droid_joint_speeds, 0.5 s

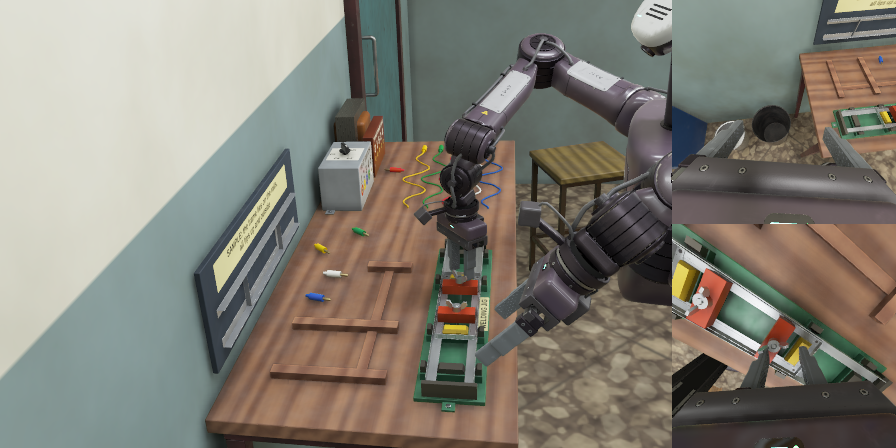R joints 113 29 -115 110 -70 14 -59, 437 -99 71, 1 0 -100, 75 -66 0, 40. L joints 100 140 -43 144 -83 30 -78, 265 437 303, 68 5 -73, -1 -100 -8, 110. Torso joints 693. Base. Camera 119 1236 854, 36 -82 -44, -93 -36 -9

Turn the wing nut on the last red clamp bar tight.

[-0.05, -0.13, 0.00, -0.29, -0.02, 0.06, 0.04, 0.63, 0.00, 0.00, 0.01, 0.01, 0.00, 0.01, 0.01, 0.00, 0.000, 0.000, 0.000, 0.000]
